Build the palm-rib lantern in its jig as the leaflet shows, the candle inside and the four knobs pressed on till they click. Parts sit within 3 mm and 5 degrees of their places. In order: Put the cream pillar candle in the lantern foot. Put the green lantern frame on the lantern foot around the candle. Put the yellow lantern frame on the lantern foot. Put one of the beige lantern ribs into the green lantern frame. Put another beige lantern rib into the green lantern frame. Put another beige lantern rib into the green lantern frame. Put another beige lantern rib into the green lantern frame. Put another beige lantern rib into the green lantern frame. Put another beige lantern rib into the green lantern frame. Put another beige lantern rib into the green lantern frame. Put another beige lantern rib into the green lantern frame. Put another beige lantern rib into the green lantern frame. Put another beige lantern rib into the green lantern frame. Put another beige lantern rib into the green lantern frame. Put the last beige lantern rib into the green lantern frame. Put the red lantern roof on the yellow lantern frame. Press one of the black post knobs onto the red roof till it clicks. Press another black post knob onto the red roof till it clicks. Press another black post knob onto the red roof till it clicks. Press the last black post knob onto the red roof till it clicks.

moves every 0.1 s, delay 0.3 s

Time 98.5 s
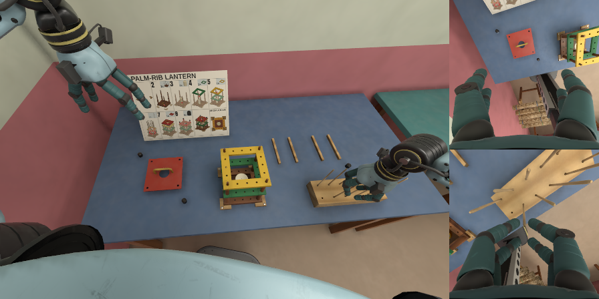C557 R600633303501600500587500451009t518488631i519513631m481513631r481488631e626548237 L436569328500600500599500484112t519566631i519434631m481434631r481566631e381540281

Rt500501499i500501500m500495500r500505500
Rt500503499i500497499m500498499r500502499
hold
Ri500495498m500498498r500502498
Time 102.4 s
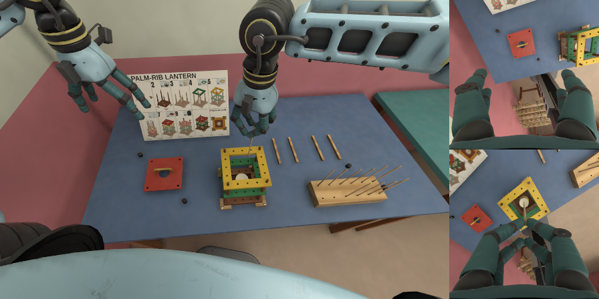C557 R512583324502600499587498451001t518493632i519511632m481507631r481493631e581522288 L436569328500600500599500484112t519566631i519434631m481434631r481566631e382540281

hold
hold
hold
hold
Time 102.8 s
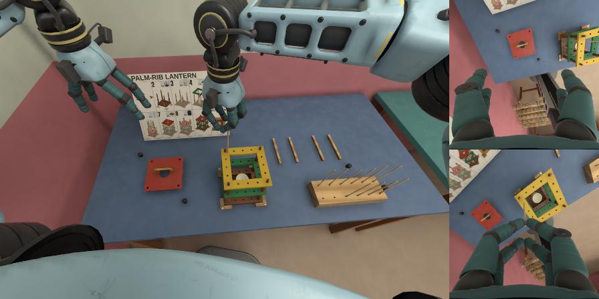C557 R497582327501600500587499451001t518493632i519511632m481507631r481493631e566523292 L436569328500600500599500484112t519566631i519434631m481434631r481566631e382540281

hold
hold
hold
R502499498
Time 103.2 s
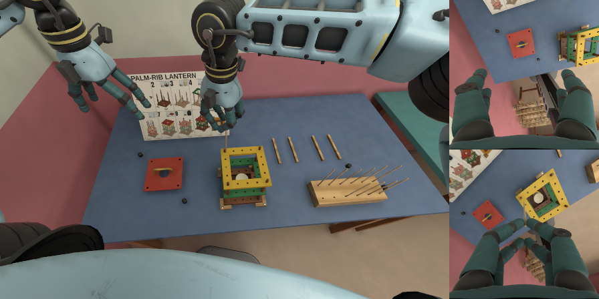C557 R496582328500600500587500451001t518493632i519511632m481507631r481493631e565523292 L436569328500600500599500484112t519566631i519434631m481434631r481566631e382540281

hold
hold
hold
hold
hold
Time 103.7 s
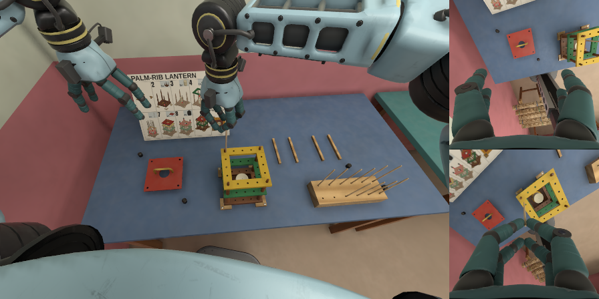C557 R497582328500600500587500451001t518493632i519511632m481507631r481493631e565523292 L436569328500600500599500484112t519566631i519434631m481434631r481566631e382540281

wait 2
R501504499499500499500
R500508500498500499500
R499512500497500499500
R499511500497500499500
R499508499
hold
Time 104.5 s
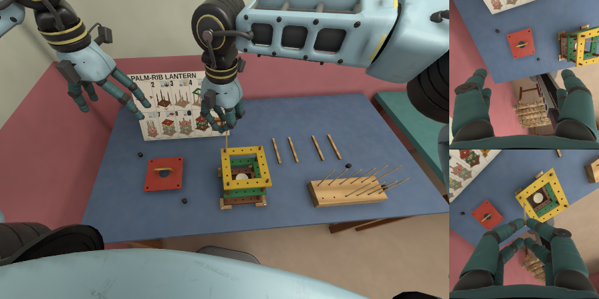C557 R497583328501600499587499451001t518493632i519511632m481507631r481493631e564524293 L436569328500600500599500484112t519566631i519434631m481434631r481566631e382540281

hold
hold
hold
hold
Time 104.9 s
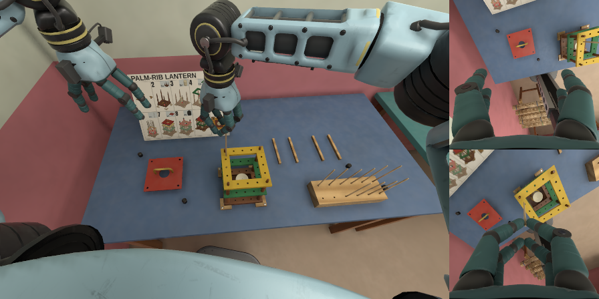C557 R496586328502600496587497451001t518493632i519511632m481507631r481493631e563526293 L436569328500600500599500484112t519566631i519434631m481434631r481566631e382540281

hold
R501500496
R501501493
R501501492
R501502492
R501505494
R501511496
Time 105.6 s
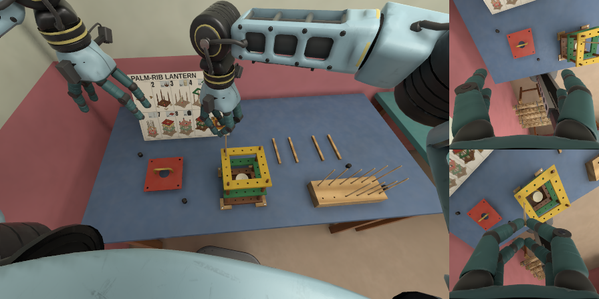C557 R496587327502600497587497451001t518493632i519511632m481507631r481493631e563526293 L436569328500600500599500484112t519566631i519434631m481434631r481566631e382540281

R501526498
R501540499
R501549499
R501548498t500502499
